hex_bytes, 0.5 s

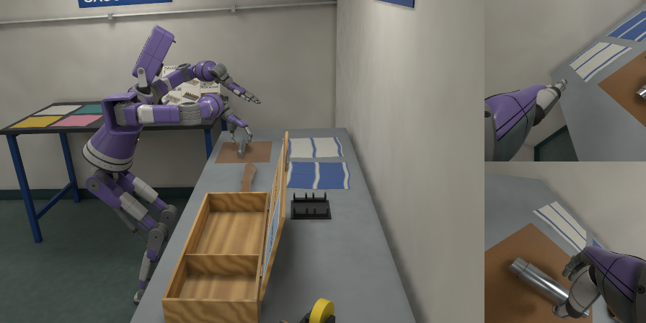R -52 714 2080, -3 98 -17, 99 0 -17, 50, tips 15 14 124, 21 79 125, 4 79 125, -12 80 121. L -51 614 2371, 1 100 0, -99 1 12, 30, tips 56 -104 74, 27 -144 97, 5 -154 102, -18 -145 98. Base. Camera 1628, -2 37 93, 100 6 0

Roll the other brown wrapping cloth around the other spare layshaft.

7FD8017B28008008007B6800800800800800800800800800800800800800800800800800800B0E800800800800800800800800800800800800800800800
